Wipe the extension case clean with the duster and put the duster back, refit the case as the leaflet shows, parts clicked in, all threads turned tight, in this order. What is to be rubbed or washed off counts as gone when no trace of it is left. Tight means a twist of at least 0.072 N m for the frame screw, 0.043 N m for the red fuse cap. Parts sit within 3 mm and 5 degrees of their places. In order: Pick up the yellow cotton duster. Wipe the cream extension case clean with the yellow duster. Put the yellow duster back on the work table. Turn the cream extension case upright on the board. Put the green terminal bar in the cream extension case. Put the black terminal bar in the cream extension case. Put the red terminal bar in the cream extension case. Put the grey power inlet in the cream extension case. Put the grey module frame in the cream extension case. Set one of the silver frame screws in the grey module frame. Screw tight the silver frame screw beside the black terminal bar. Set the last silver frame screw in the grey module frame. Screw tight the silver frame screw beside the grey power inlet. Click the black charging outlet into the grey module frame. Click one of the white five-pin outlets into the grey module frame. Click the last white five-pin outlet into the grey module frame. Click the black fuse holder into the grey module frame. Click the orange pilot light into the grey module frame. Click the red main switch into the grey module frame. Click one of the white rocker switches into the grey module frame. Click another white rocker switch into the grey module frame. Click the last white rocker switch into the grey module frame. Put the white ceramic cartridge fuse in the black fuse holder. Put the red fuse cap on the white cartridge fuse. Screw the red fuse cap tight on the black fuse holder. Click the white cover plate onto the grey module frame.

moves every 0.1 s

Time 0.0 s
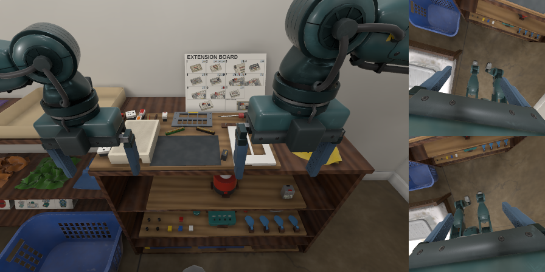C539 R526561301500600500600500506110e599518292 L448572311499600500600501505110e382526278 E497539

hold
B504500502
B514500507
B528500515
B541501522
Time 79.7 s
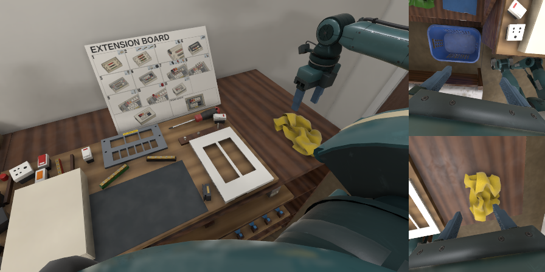C546 R573593374501600500588499547070e605536307 L374588229500600500595500531110e383530155 E466546

R477500510500496500500 L499500481500496500500e515482483 B500500478
R478500509500496500500 L499500482500496500500 B500500480
R480500508500496501500 L499499484500496500500 B500500482
R482500507500496501500 L500499486500497500500 B500500484
R484500506500497500500 L500500487500497500500 B500500485
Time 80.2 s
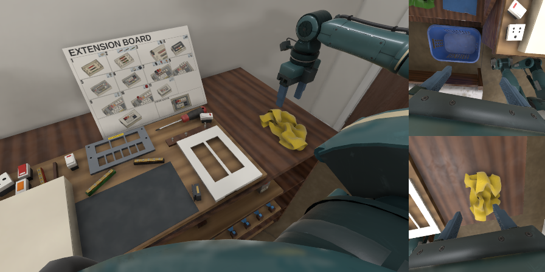C546 R562593378501600500585500553070e600538314 L374587220500600500593500538110e390521148 E466546

R486500505500498500500 L500500489 B500500488
R489500504500498500500 L500500491500498500500 B500500490
R492500503 L500500494 B500500493
R495500502 L500500496500499500500 B500500495
hold
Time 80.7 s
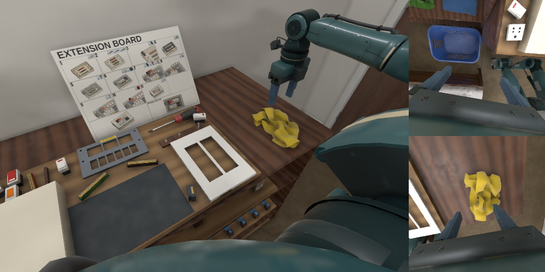C546 R557593380501600500583499555070e597539317 L374587216500600500591500541110e394517145 E466546

hold
R500500500 L500500500
E512501
E538504
E572507
E599509
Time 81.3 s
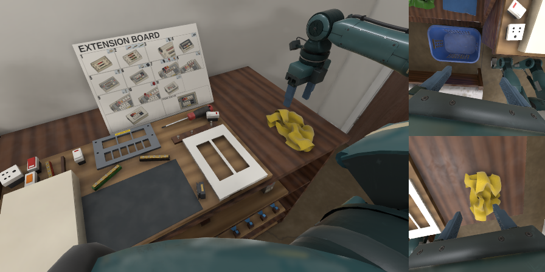C547 R575592372501600500589499545070e607539305 L374587231500600500596500529110e385516158 E473546

E609509
E597508
E567506
hold
hold
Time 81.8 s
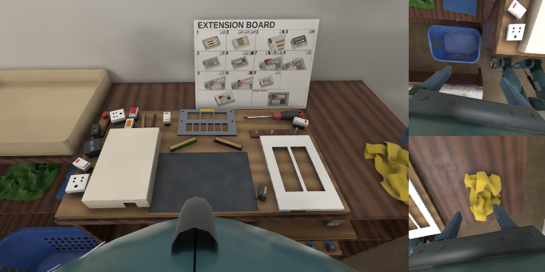C549 R630591325501600499600499502070e630538250 L387586284500600500599500485110e366515214 E499549

hold
hold
hold
hold
R491500500501500501460 L506502507503500498460
R480501500503500501460 L512505515507500496460
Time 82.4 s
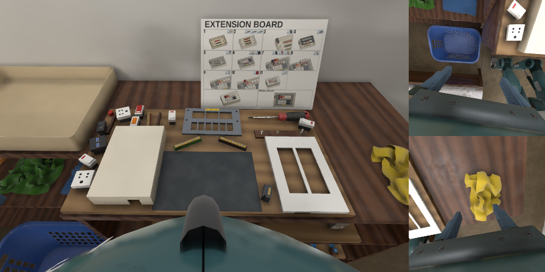C549 R630591323500600500600500500067e630538248 L389586287501600502599499484105e366516216 E500549

R466501501504499502460 L520508525512499493460
R456501501505499503460 L527509532516499490460
R448502501506499503460 L533510539519499488460
R445502501507499504460 L535511542521499487460
R443502501508498504500 L536511544522498487460
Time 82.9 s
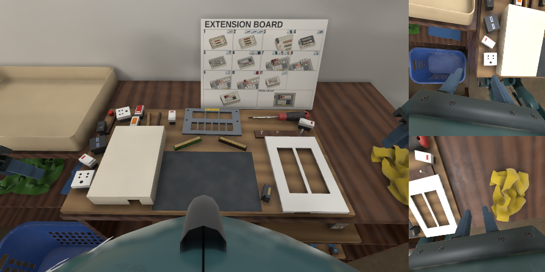C549 R607592323496599509600504502022e631538246 L403591304517594530598487483061e364522221 E500549

R442502501508499504500 L535511543521498487460
R442502501507499504500 L532509539520499488460
R443502502507499504500 L527507534517499490460
R443502502508498504500 L521505525513499493466
R442502501507498504500e494504523 L514504516509499495500
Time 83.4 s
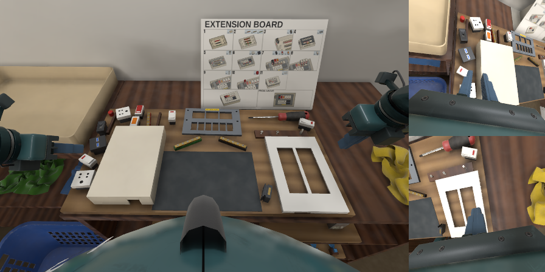C549 R578593324489597523599510505000e629541252 L418596323533575557595475479016e362532231 E500549

R443501501507499504500e492506526 L507502508
R443500502508499504500 L502500503502500499500
R443502501507499505500
R443501501507498504500
R442501501507498504500
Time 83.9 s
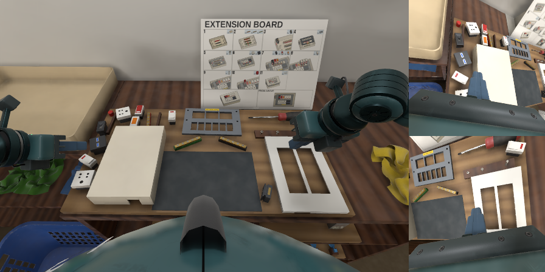C549 R548594324482592534598515509000e622546268 L420596325534572560594474478000e362533232 E500549

R442501501508499504500e474514539
R443501501508499504500
R443500501508499504500
R443501501507499504500
R443501501507499504500
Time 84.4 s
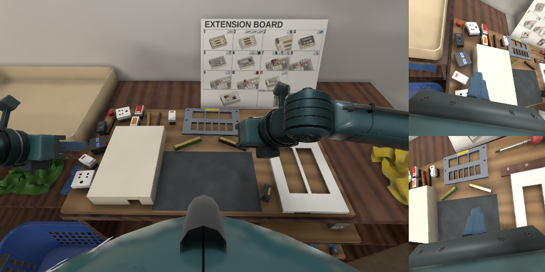C549 R518595325476586546597520513000e605555288 L420596325534572560594474478000e362533232 E500549

R443501500507499504500e454514531
R443500500507499504500e452512527
R443500501508498504500e450511523
R444501501507498504500
R448501500507499504500
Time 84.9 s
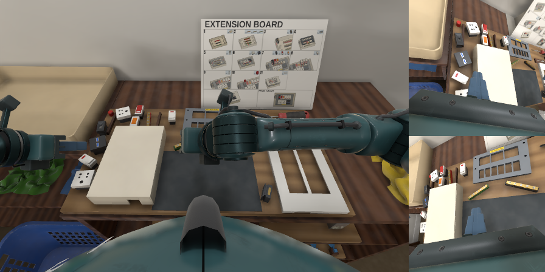C549 R488595325469577555595524519000e579561301 L420596325534572560594474478000e362533232 E500549

R454500500506499503500
R466500500504499502500
R478500500503499502500e480501503
R489500500
R496500500
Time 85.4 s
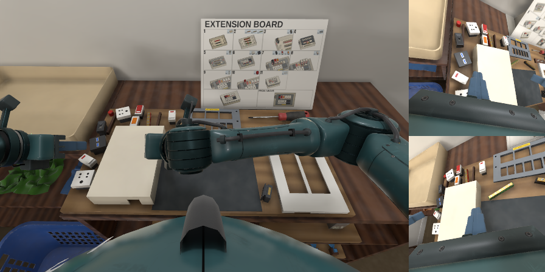C549 R472595325466572560594526522000e564564304 L420596325534572560594474478000e362533232 E500549

hold
hold
hold
R500507504 L501506504
R499514509 L503513509
R498521514500500499500 L504520514
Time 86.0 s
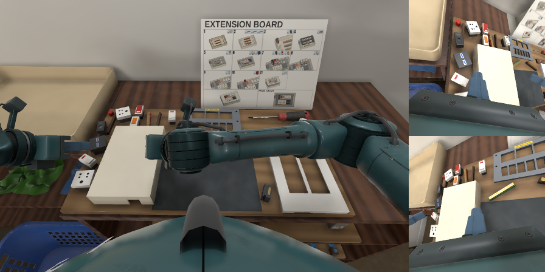C549 R472599327466572560594527522000e565565304 L421599327534572560594474478000e362536234 E500549

R496524515 L505523515
R495524512 L506523512
R495521507e497507497 L506521507
R495518503e496505498 L505518503
R495514500 L504514500
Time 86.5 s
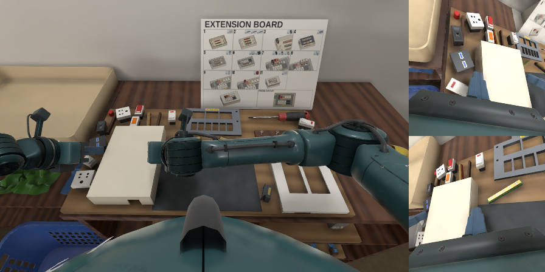C549 R469610332466572560594526522000e563569302 L424611332534572560594474478000e363545242 E500549

R497508500 L503508500
R499503499
hold
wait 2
R497500500 L502500500
R495500500 L505500500
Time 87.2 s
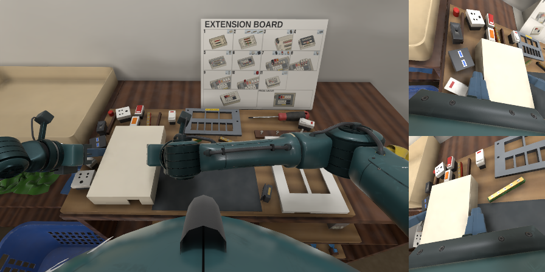C549 R468611332466572560594526522000e562571302 L425612332534572560594474478000e363546242 E500549

R493500500 L507500500
R492500500 L509500499
R491500500 L510500499500500499500
R491500499 L511500499
R491500499 L512500499
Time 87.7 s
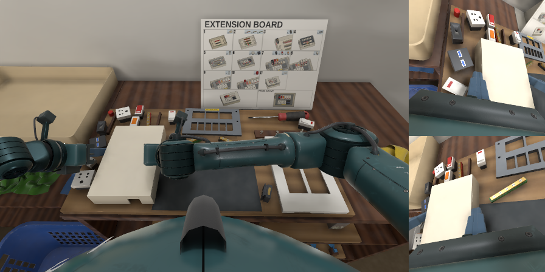C549 R467611332468573561595524520000e560571302 L425612332531573561595476480000e364547243 E500549

R490500499
hold
L512500499
hold
hold
R490491499499497502500 L512491499498503497500
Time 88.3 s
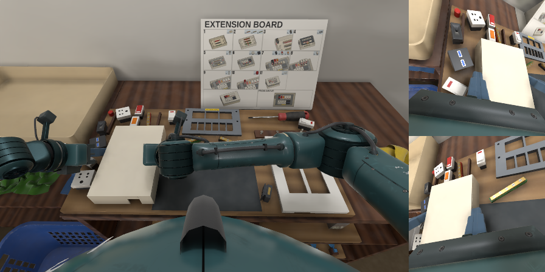C549 R467611332469573561595524520000e559571302 L425612332531573561595476481000e364547243 E500549

R491482499498497502500 L513481499497503497500
R493471499497497503500 L514472500497503497500
R496467499496498503500 L517469500496503497500
R500471499491498503500e505485506 L521473500492503497500
R504478499487497503500e510485505 L525479500487503497500
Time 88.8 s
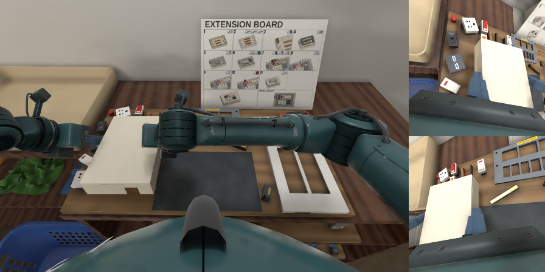C549 R470599333470579553595525517000e561565304 L428599332531579553595474484000e364545245 E500549

R508482499484497503500e513488503 L529483500485503497500
R511483498483498503500e514490502 L532484499484503496500
R513484498483498503500e514492501 L533485498484502496500
R513484498483498504500e514493500 L534486498483502497500
R514486498483498504500 L534487498483503497500
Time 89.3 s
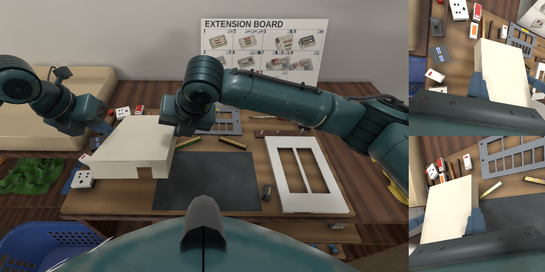C549 R480592333469591528595530508000e569559305 L439592332531591527595470493000e369551261 E500549

R514487497483498503500 L534488498483503497500
R514488497483498503500 L534489498484502497500
R514488497483498504500 L534490498484502496500
R514490496483499504500 L534492497484502496500
R515492496483499504500 L534493497483502496500
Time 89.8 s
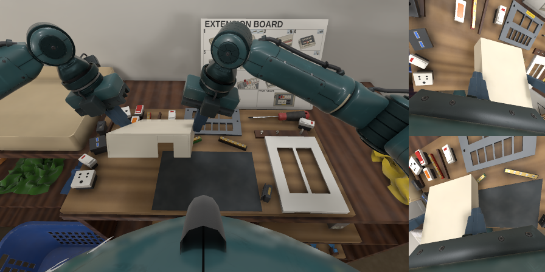C549 R492587332469595499595531499000e575557304 L451587332532595499595468502000e381554279 E500549

R515493496483499503500 L535493496483502497500
R516493496483499503500 L535493496484502497500
R516492496483499504500 L535493496484501497500
R516493495483499504500 L535494496484501496500
R516494496483500504500 L535495496483501496500
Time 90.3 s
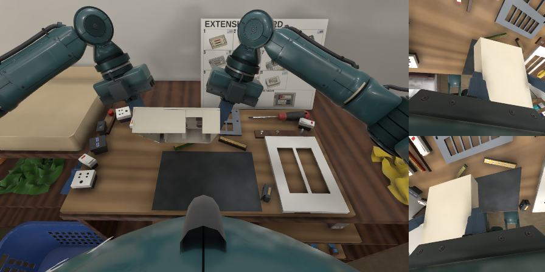C549 R505585331469591471595529490000e579557303 L464584331532590471595470512000e395554293 E500549

R516496495483500503500 L535497496483501496500
R518497495483500503500e507496498 L537498496484501496500e531497519
R519498495484500503500e510491499 L538498496484500497500e530493516
R520499496484500504500e510489499 L539499495484500497500e533497516
R520501495483500503500e509490499 L539501495483500497500e537503513
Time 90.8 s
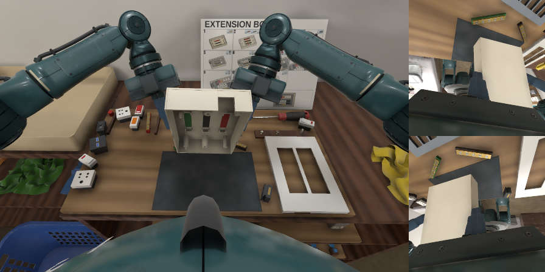C549 R519585329469578446595525482000e584554302 L478584329532577446595474520000e410552302 E500549

R520501495483501503500e507491499 L539502495483500496500e537503512
R519503495484501503500e504495499 L538503494484499496500e535501510
R512509496487501503500e500499500 L531509495487499497500
R504516497489501503500e496501501 L523516496490499497500
R496519497492501503500e492503504 L515521496492499497500
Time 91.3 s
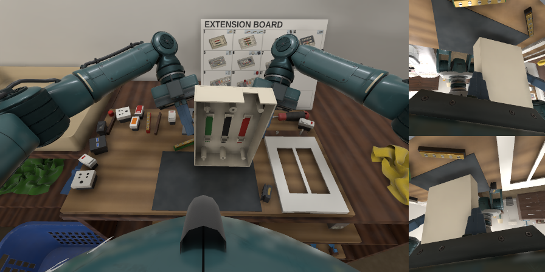C549 R530590327469562428595520476000e586551302 L489590328533562429594479526000e426554306 E500549

R493519498494501502500e491506502 L511520497495499497500
R491515499 L510515497497499497500
R491510499499501503500 L510510498
R490507500 L510508498
R491506500 L510506499
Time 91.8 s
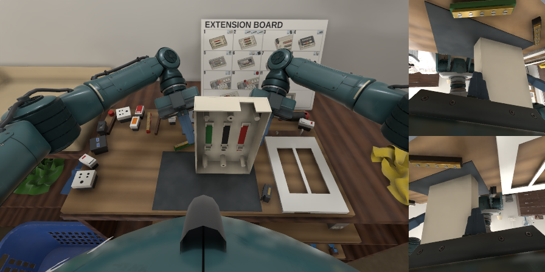C549 R530596327468559426595520475000e583554303 L488597327533559426594480527000e429558306 E500549

R492507500 L511504499
hold
L512502499
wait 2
R495505500 L509501500
R497503500 L507501500
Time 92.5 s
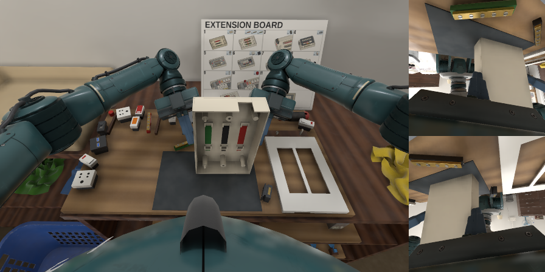C549 R530596327468558425595521475000e583554303 L488597328533559426594480526000e430559306 E500549

R501502500 L504500501
R505501499 L500500500
R516500496 L490500498
R526499494502500500540 L479499495501500499530
R532498493506496499540e527485489 L472497492504504498500e470492496
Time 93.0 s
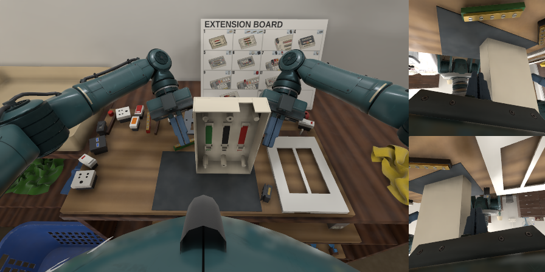C549 R537596325467560427595521475005e589554300 L483597326535559427594478526007e424560304 E500549

R532497493512492499540e529478488 L472495489507510497500e471485497
R531494494519488499540 L477493489513518495500e476478499
R529493495523485498540 L483492490517524494500e483477500
R528492496525483498532 L487491491520527494500e486472501
R528491497526482498500 L487491491520527493500e485475499
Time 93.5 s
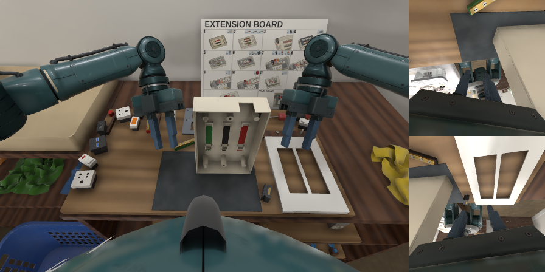C549 R553593322485584448597522508050e604543291 L473593321514576437593468483030e412549303 E500549

R527491497526482498500 L488490491520527493500
R526490497526483498500 L489490491520527493500
R526490497525483498500 L490490492520527493500
R526490497524484498500 L490490492520527493500
R521491498521486498500 L492490492520528493500
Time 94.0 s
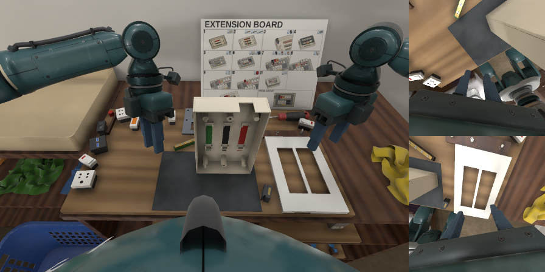C549 R567588320498599489590506543060e619538275 L467588316500594465567474430030e403541300 E500549

R516492498516489498500 L495491492520528494500
R509496499509494499500 L498492493519527494500e486488492
Re503500494 L501492494518527495500e488490493
L503493494517529499500e495491498
L505494494516530503500
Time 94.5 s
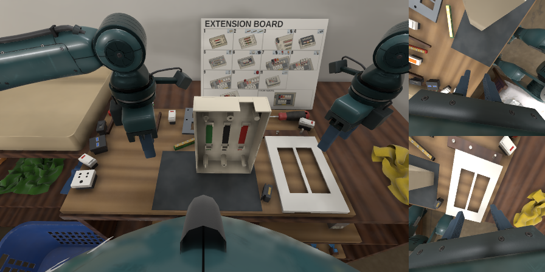C549 R570586320500600501586500551060e624537267 L467583312497600499521500402030e396536296 E500549

L507496493515530506500
L510497494515530506500
L513497494515530506500
L514497495515530506500
L516498496515530506500
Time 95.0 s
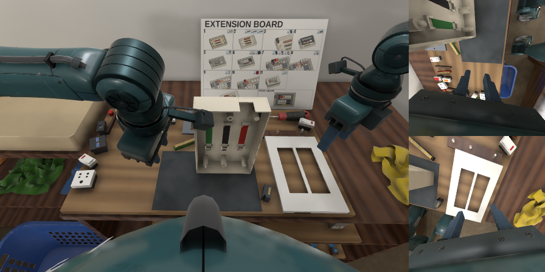C549 R570586320500600500586500550060e623536268 L473581310493595530466526410030e402532300 E500549

L517499497515530506500
L517499498515529509500
L516500500515528512500
L516500501514526515500
L516500502515524518500e538475510
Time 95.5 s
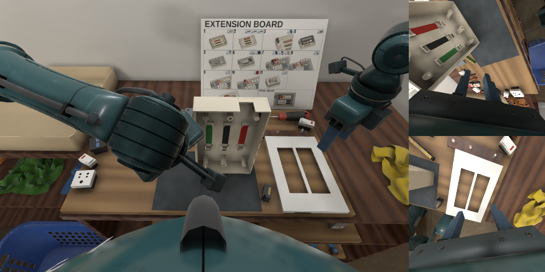C549 R570586320500600500586500550060e623537268 L482581309496583556422532447030e413528304 E500549

L516501504515523520500e544467507
R500500500 L517501505516523520500e543472505
L517501506515523520500
L517501506514522519500
L514501505512518516500
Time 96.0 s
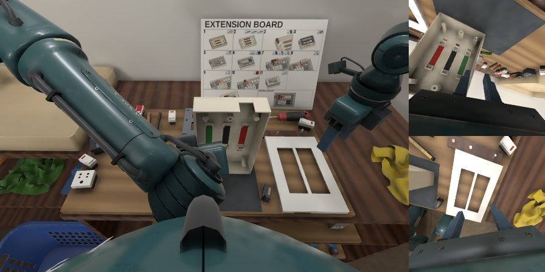C549 R570587320500600500586500550060e623537268 L491582312497563578401508490030e435516307 E500549

L511501503509514512500
L506500502505507506500
hold
L500500500500500500500
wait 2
L497504506500501500500
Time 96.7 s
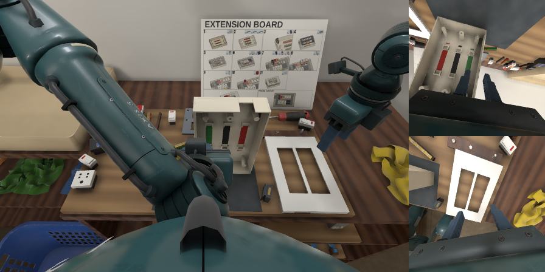C549 R570587320500600500586500550060e623537268 L493582313499558582400500499030e441514307 E500549

L495508513
L495511517500501500500
L497512517500501500500
L499512517
L500511517
